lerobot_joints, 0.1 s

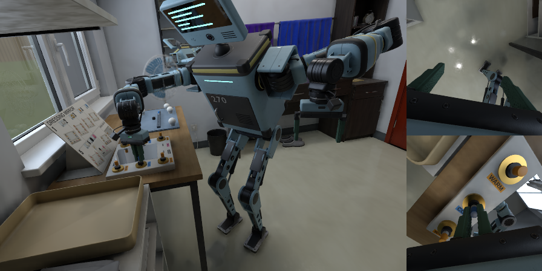R joints 117 24 -94 82 -92 84 34, 573 -115 68, 0 0 -100, 40 -91 0, 12. L joints 82 125 -55 141 -75 76 -134, 237 460 172, -1 1 -100, 41 -91 -1, 110. Torso joints 362. Base. Camera 927 646 474, -64 -66 -39, -69 72 -9
{"right_j1.pos": 116.7, "right_j2.pos": 24.0, "right_j3.pos": -94.3, "right_j4.pos": 82.0, "right_j5.pos": -92.3, "right_j6.pos": 83.8, "right_j7.pos": 34.4, "right_grip.pos": 11, "left_j1.pos": 82.3, "left_j2.pos": 124.6, "left_j3.pos": -55.3, "left_j4.pos": 141.2, "left_j5.pos": -75.5, "left_j6.pos": 76.1, "left_j7.pos": -134.5, "left_grip.pos": 100, "t1.pos": 361.8, "forward.pos": 0.0, "left.pos": 0.0, "turn_left.pos": 0.0}

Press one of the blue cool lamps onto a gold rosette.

{"right_j1.pos": 116.2, "right_j2.pos": 23.9, "right_j3.pos": -94.5, "right_j4.pos": 81.7, "right_j5.pos": -92.6, "right_j6.pos": 83.3, "right_j7.pos": 34.3, "right_grip.pos": 0, "left_j1.pos": 82.2, "left_j2.pos": 124.4, "left_j3.pos": -55.2, "left_j4.pos": 141.2, "left_j5.pos": -75.5, "left_j6.pos": 76.1, "left_j7.pos": -134.3, "left_grip.pos": 100, "t1.pos": 361.8, "forward.pos": 0.0, "left.pos": 0.0, "turn_left.pos": 0.0}
